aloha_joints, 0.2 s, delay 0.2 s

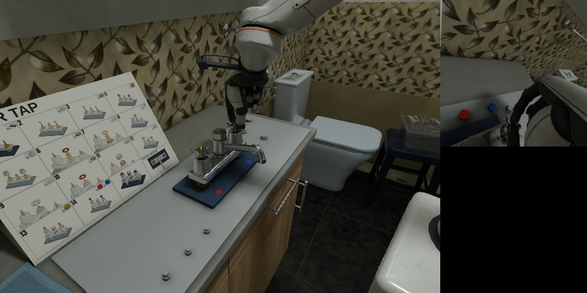R joints -11 8 117 -60 46 74, 618 17 131, 2 1 -100, 76 -65 1, 3, tips 22 49 154, 29 82 157, 9 64 89, -15 61 80, -31 59 72. Torso joints 520. Base. Camera 192 515 453, 60 -61 -52, -72 -69 -2
[-0.192, 0.142, 2.042, -1.039, 0.797, 1.289, 0.02, 0.022, 0.049, 0.154, 0.029, 0.082, 0.157, 0.009, 0.064, 0.089, -0.015, 0.061, 0.080, -0.031, 0.059, 0.072, 0.520, 0.000, 0.000, 0.000]

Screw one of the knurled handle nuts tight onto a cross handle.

[-0.227, 0.186, 1.992, -1.080, 0.945, 1.398, 0.00, 0.032, 0.071, 0.142, 0.030, 0.063, 0.146, 0.009, 0.064, 0.089, -0.015, 0.061, 0.080, -0.030, 0.059, 0.072, 0.520, 0.000, 0.000, 0.000]
